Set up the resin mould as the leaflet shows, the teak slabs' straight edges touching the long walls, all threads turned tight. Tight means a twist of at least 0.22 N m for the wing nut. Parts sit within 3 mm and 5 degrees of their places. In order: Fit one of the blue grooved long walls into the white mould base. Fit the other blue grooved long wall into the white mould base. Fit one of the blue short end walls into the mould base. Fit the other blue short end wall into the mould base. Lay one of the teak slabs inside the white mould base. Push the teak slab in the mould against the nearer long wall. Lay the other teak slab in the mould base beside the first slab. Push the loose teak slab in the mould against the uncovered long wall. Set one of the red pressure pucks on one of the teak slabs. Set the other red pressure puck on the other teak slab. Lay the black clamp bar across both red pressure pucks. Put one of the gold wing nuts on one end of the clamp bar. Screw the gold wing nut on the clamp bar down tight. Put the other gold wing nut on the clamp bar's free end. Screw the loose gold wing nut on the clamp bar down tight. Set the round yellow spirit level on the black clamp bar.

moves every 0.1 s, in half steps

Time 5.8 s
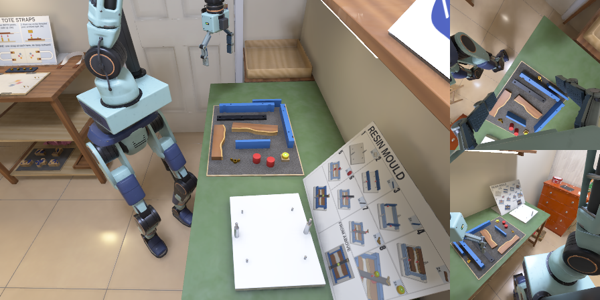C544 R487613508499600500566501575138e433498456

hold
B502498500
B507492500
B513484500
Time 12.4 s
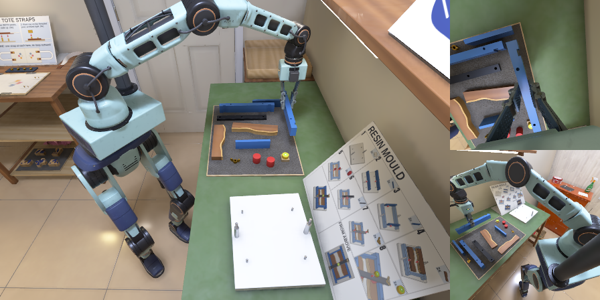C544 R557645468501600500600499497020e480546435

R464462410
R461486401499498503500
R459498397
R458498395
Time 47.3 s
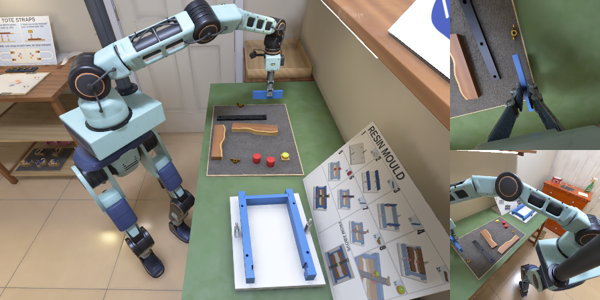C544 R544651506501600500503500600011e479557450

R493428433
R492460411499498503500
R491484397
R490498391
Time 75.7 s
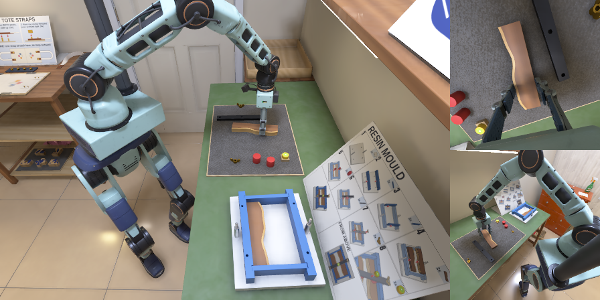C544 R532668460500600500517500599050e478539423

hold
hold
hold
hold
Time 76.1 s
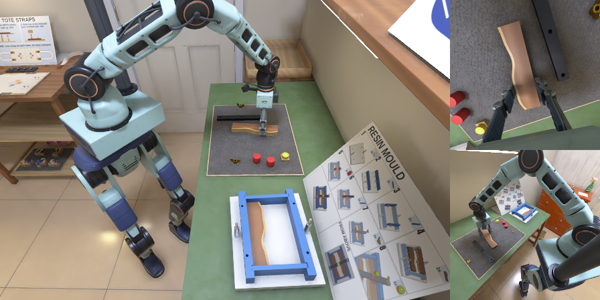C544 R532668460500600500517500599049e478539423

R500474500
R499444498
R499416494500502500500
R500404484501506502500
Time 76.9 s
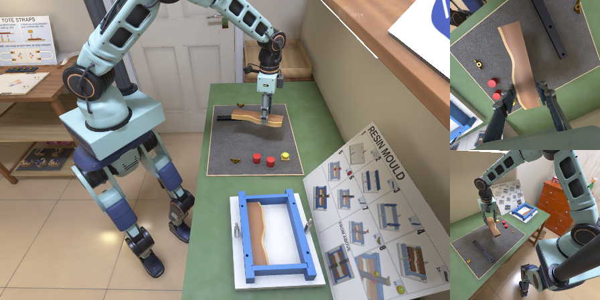C544 R532642442501600500535500594049e466522413

R499498391499534503500
R499500391500534500500e486492450
R499500386500534500500
R499500386500534500500
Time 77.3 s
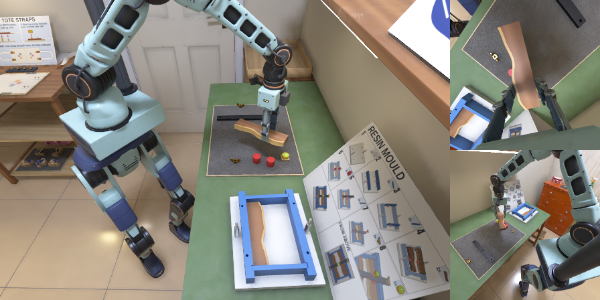C544 R532642418500600500558500582049e463520403

R498500389498534501500
R497498387498534501500
R498498389500532500500
R499500386500532500500
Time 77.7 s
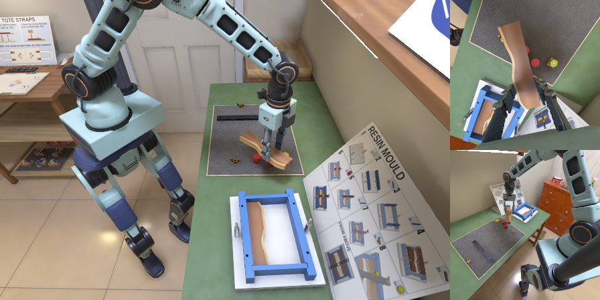C544 R532642394500600500576500565049e461520394

R499500391500534500500
R498500389497534499500
R498500389497534499500
R498498389500534500500
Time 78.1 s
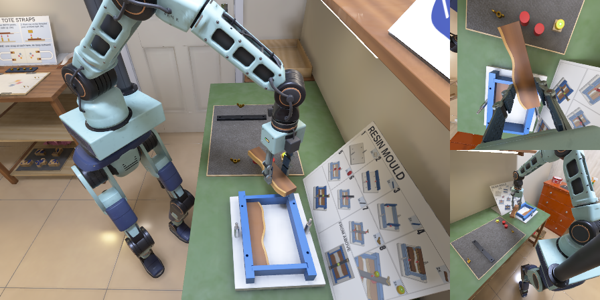C544 R532642370500600500591500542049e460523386

R498498389500532500500
R499500391499532498500
R498500389499534498500
R497502392500532500500
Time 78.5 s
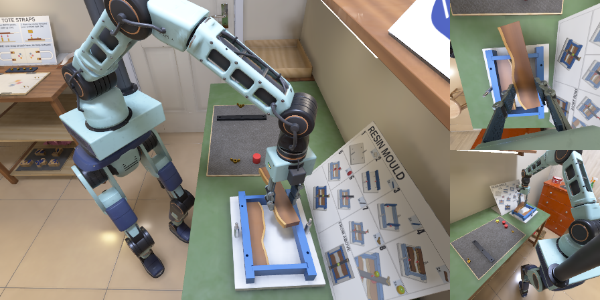C544 R531642346500600500598500519049e460529377

R498516398500530500500
R499532416497526499500
R500540450497516499500e507540471
R500538484e504526482
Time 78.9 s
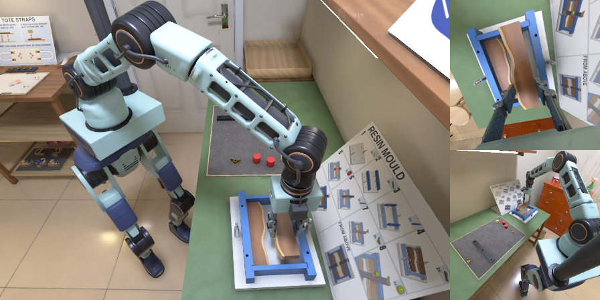C544 R531649331499600500600500503049e462539369

R502524499e504512495
R501508502
hold
R500500500
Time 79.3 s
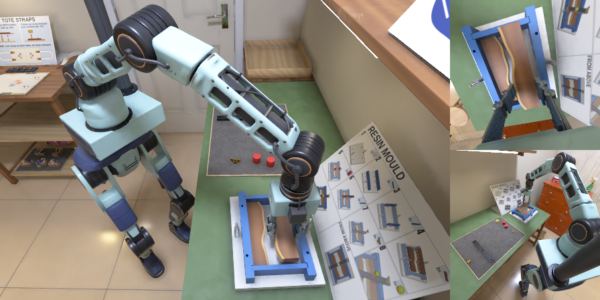C544 R531651331500600500600500503049e463541369

R500500500
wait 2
R500500500
R498504501
R498506501503500501500
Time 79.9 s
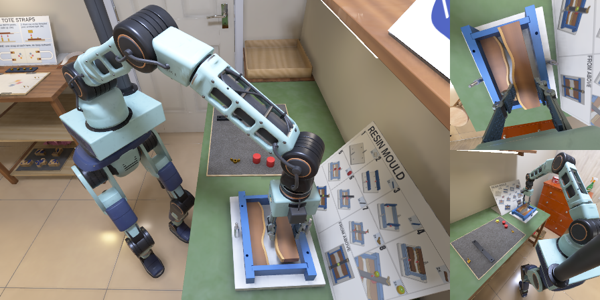C544 R531652331500600500600500503049e463541368

R498508501
R497508499
R498508501
R498510501
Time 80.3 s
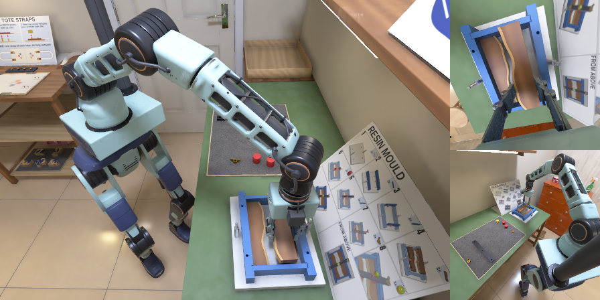C544 R531654331500600501600500503049e463542368

R500510500
R500510500
R500510500
R500510500
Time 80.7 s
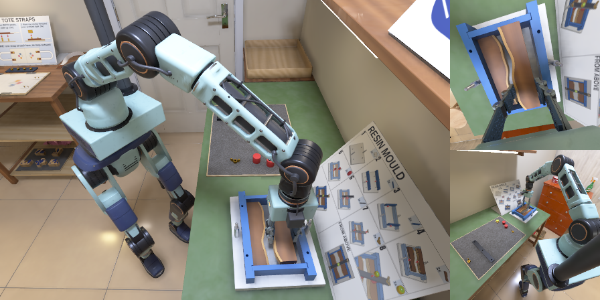C544 R531656331500600501600500503049e463543368

R500510500
R500508500
R500508500
R500510500
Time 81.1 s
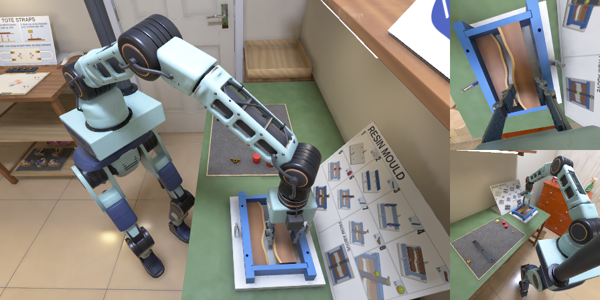C544 R531658331499600501600500503049e464544367

R500510500
R500510500
R500510500
R500510500
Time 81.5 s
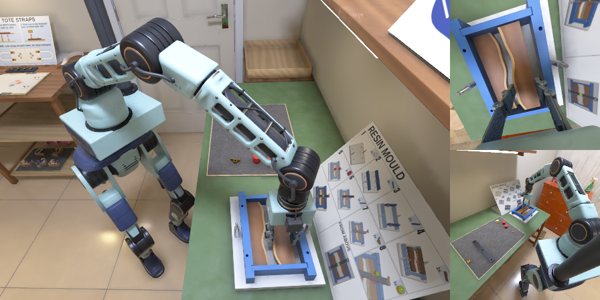C544 R531661331499600501600500503049e464546367

R500510500
R500510500
R500510500
R500510500
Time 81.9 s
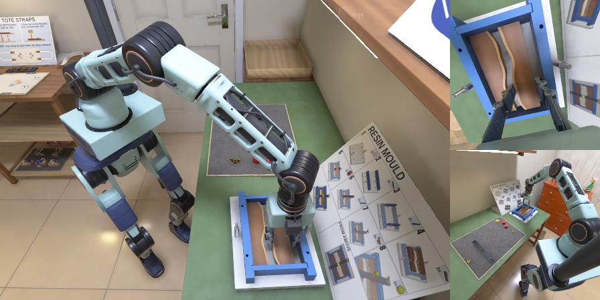C544 R531663331500600501600500503049e465547367

R500510500
hold
R499506503
hold
hold
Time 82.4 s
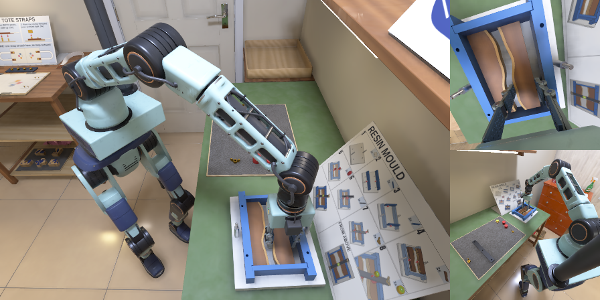C544 R531664331499600500600501503049e465548367

R500500500500500500500
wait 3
R500500500500500500510
R500500500500500500506
hold
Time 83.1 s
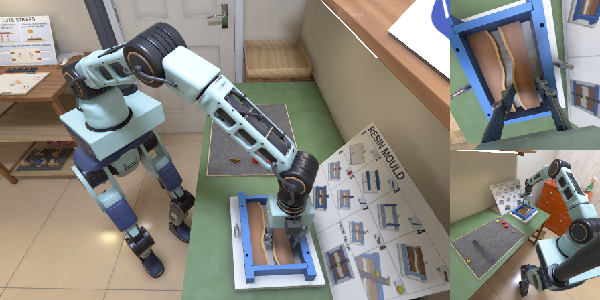C544 R531664331499600500600501503055e465548367

hold
R502496499
R500488500
R501476502
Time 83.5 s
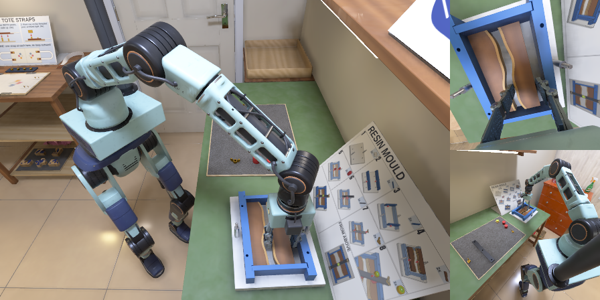C544 R531663331500600500600500503055e465547367

R499466503
R503464501
R509474500
R518484499503500501540
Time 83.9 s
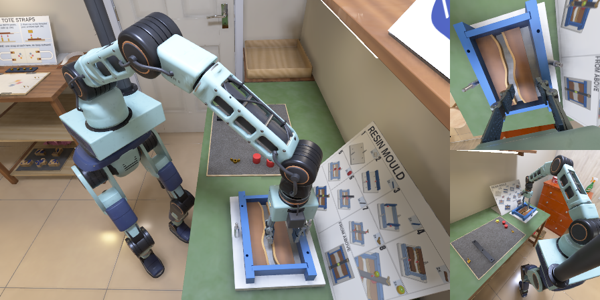C544 R532656331500600500600500503055e464544368

R526494502501500502540
R526500502500500500540
R514502501500500500534
hold
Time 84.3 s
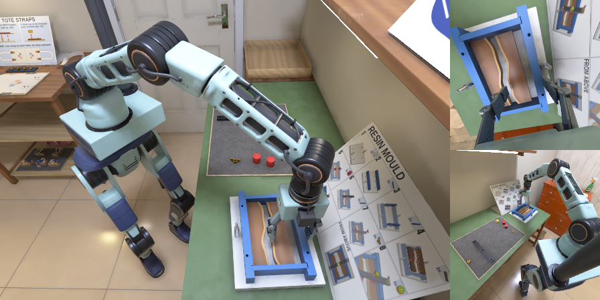C544 R536655331499600501600501503086e467548368

R500500500
R500508500
R500526500
R500540500
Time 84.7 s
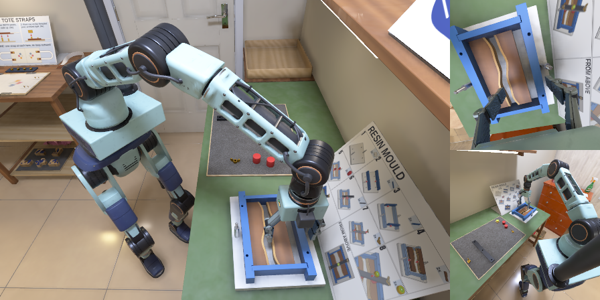C544 R536658331499600501600501503101e467549368

R502544499
R506538499
R512522500
R519508501
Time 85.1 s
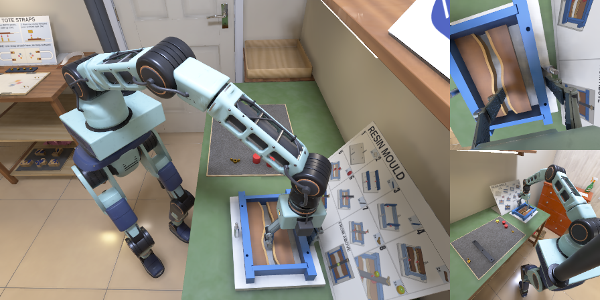C544 R537666331499600501600501503101e469555368

R522498502
R517500502
hold
hold
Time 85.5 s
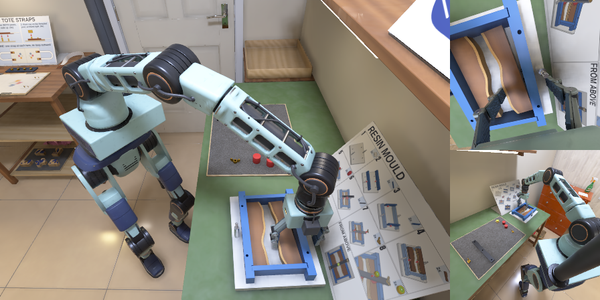C544 R541665332499600501600501503101e471558368

hold
R502500499
R506500499
R512500500
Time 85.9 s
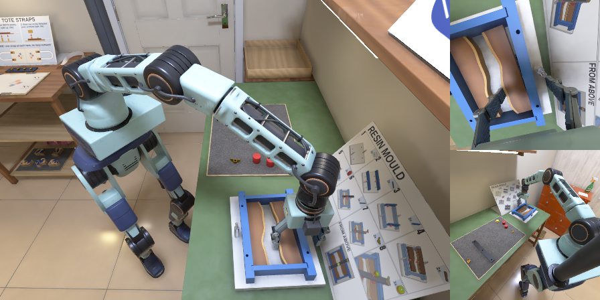C544 R542665331499600501600501503101e471559368

R512500500
R510500501
R507500501
R500500500
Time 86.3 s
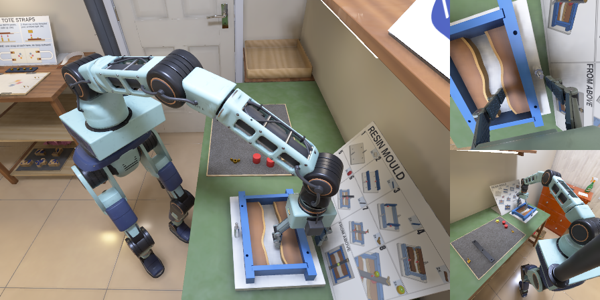C544 R542666332499600501600501503101e472561369

hold
R500500500
hold
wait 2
R496496500
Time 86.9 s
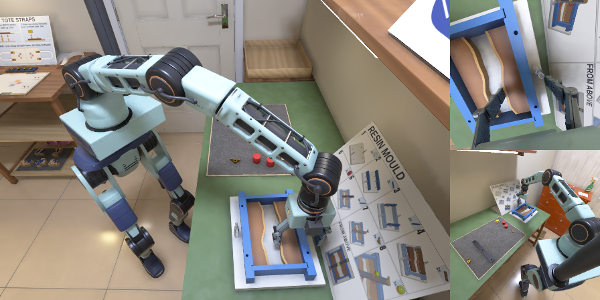C544 R542665332499600501600501503101e472560369

R491488500
R493470499
R497450502500500500460
R497428515500500500460
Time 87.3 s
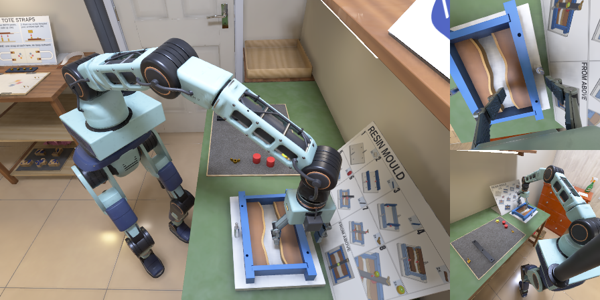C544 R541659332499600501600501503100e470554369

R496418534500498500460
R495432565500496500460
R495462590500496500464
R495484601500496500500
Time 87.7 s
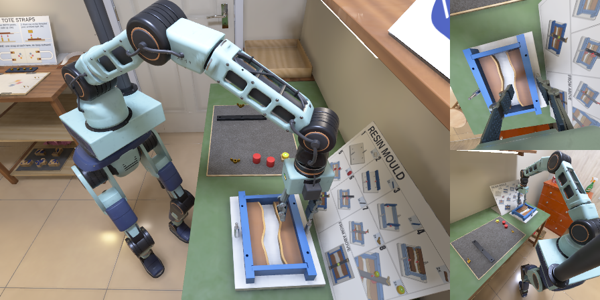C544 R540646344500600500600500505053e467539376

R492494605501496502500
R490500606501496502500
R492502605500496500500
R493500607500494500500
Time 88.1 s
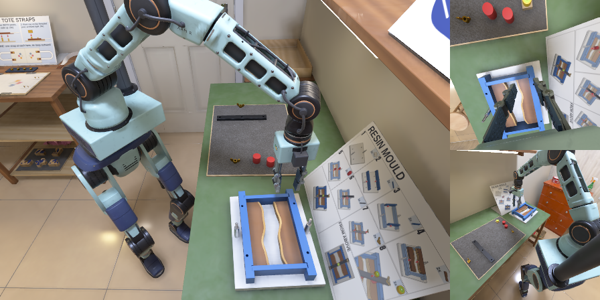C544 R538645367500600499600500508045e465529387

R491500608
R492500605503496501500
R491500608503494501500
R492502605e499486539
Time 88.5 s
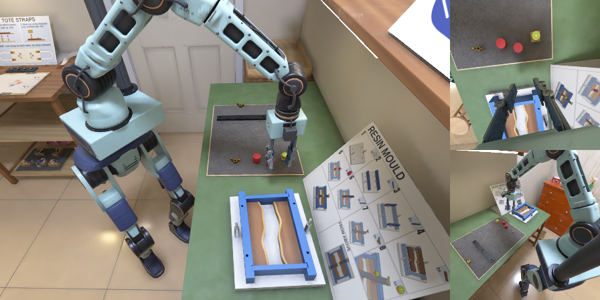C544 R536645390500600500599500512045e465524398

R492508605500496500500
R495530585500496500500
R497552564
R496556534503498501500
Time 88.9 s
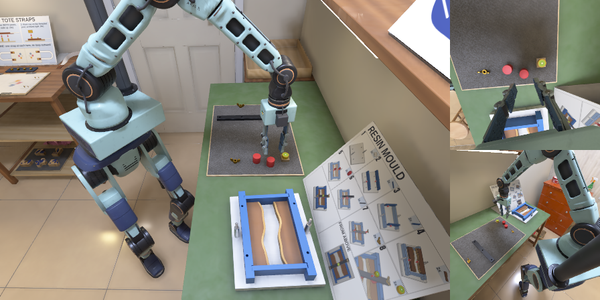C544 R535651409500600499599500515045e467524406

R499544510
R500524500
R500510500
hold
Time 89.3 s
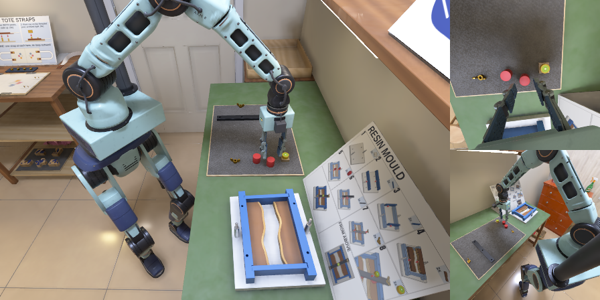C544 R534657411500600500599500515045e470527406

R500500500
hold
hold
hold
R501516502500500500496
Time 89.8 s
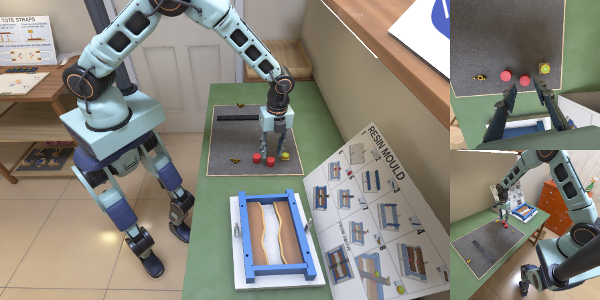C544 R534658411500600500599500515045e470527406

R500532504
R500540504
R501538502
R500530500
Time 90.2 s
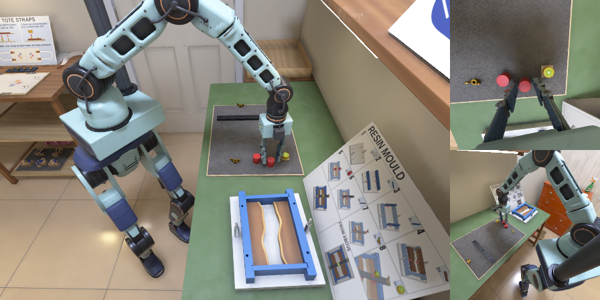C544 R534666411500600500599500515041e473532407

R500518500
R500508500
hold
hold
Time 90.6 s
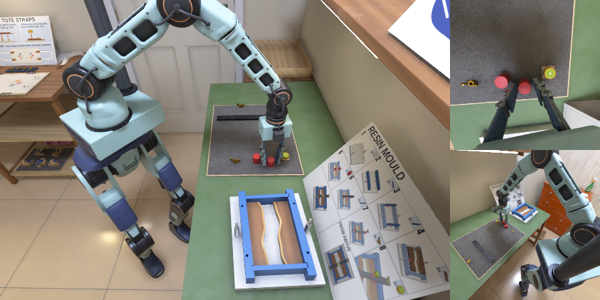C544 R534668411500600500599500515041e474533407

R500500500500500500478
hold
hold
hold
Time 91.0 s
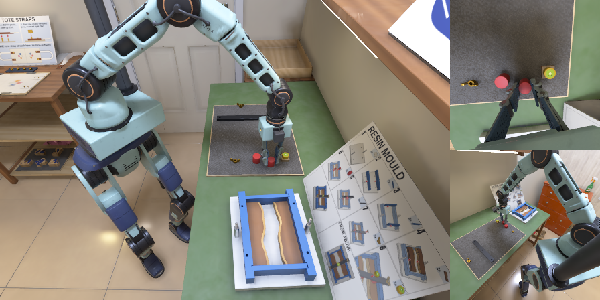C544 R534668411500600500599500515029e474533407

hold
hold
hold
hold
R500476500
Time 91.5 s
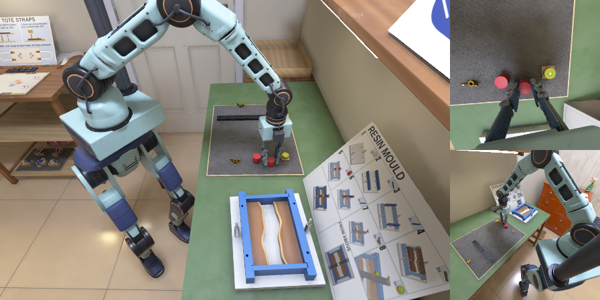C544 R534668411500600500599500515028e474533407

R500450500
R501426497500498500500
R499414489498494501500
R499414466498480501500
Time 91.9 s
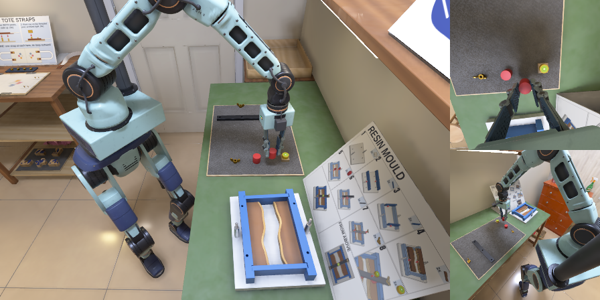C544 R535653410500600500599500517028e468525407

R499428441501466502500
R502458417501454502500
R503482402501444502500e487508432
R503496398498440501500e491518427
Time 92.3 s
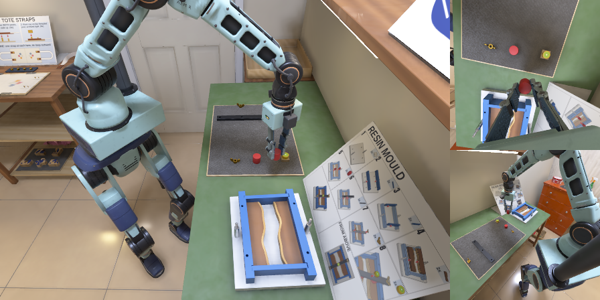C544 R535642394500600500587500549028e463522396

R504500397498440501500e491520434
R502500396498440501500
R502500396500440500500
R502500396499440498500
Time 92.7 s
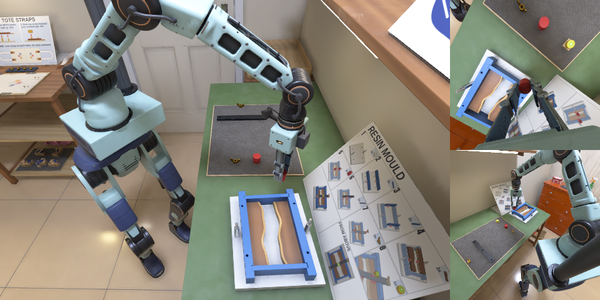C544 R536642372500600500557500582028e461527381

R502500396497440499500
R503502398498440501500
R503506402498442501500
R501524415500450500500
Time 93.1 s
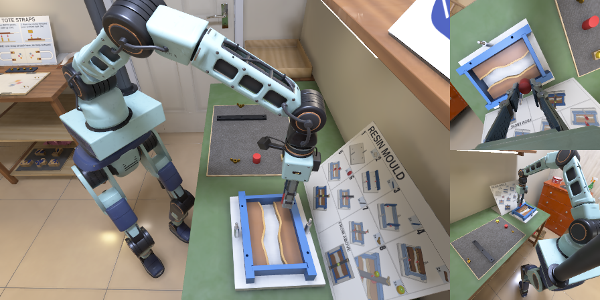C544 R536643350500600500516500599028e459535369

R501542436500462500500
R501548461497478499500
R502540487497492499500
R500520500
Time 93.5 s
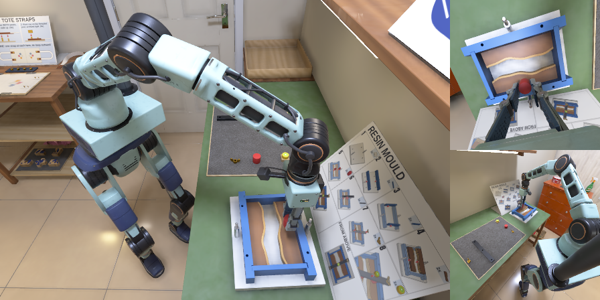C544 R536652340500600500498500600028e461544364

R500508500
R500502500
hold
hold
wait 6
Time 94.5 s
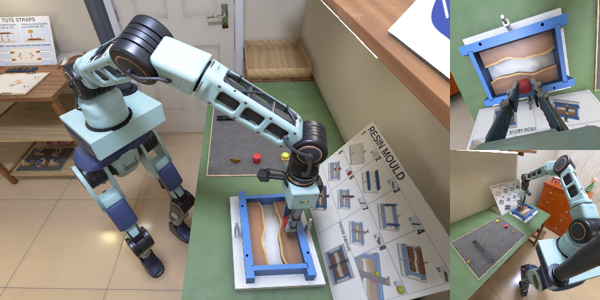C544 R537653341500600500498500600028e461544364

R502516499
R501530497501500502500
R501530497
R502518499
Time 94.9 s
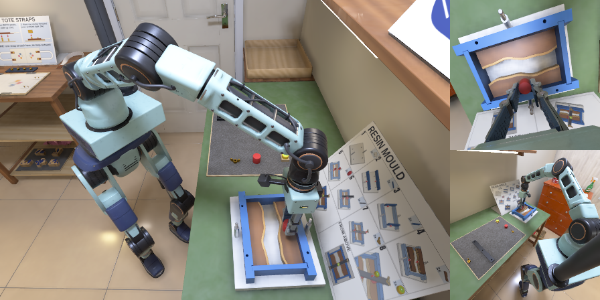C544 R537657340499600501498499600028e462548363

R500510500
hold
R500500500
hold
R500500500500500500514
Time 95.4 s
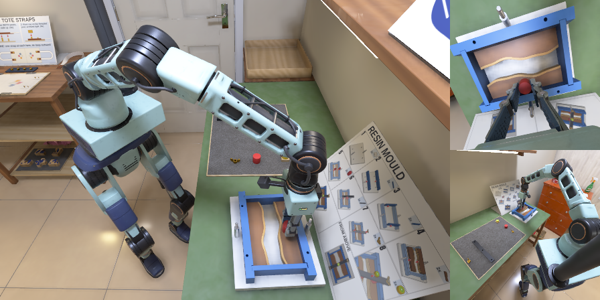C544 R537659340499600500498500600028e463548363

hold
hold
hold
R500496500
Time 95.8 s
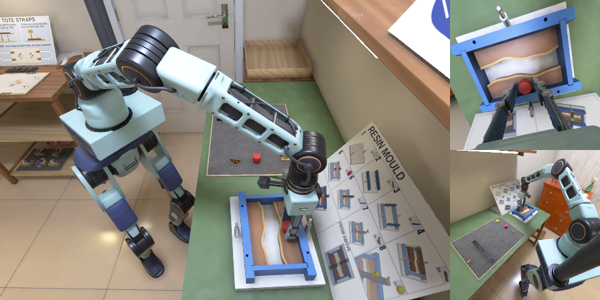C544 R537659340499600500498500600042e463548363

R500478500
R500456504500500500508
R495440524
R491438549500500500500e477444517
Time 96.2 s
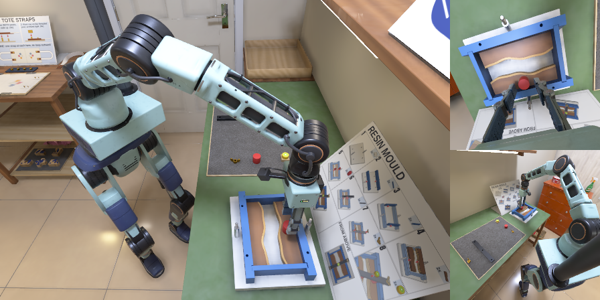C544 R536650342499600500498500600050e461542365

R486458574
R484484591500502500500
R482500599
R480500600
